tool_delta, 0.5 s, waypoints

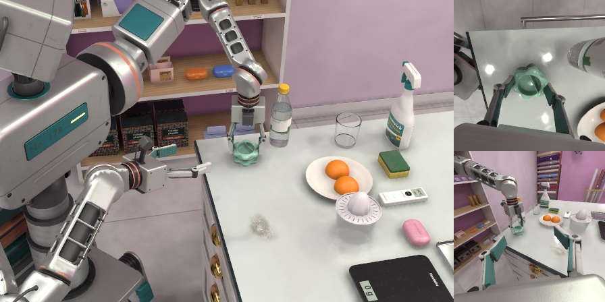R -71 982 1176, 69 27 68, 72 -12 -68, 115. L 86 1175 1457, 0 100 0, 100 0 -3, 74. Camera 1216, 1 63 78, 100 -2 0

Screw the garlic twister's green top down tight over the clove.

R500500501 L501500506499500592481
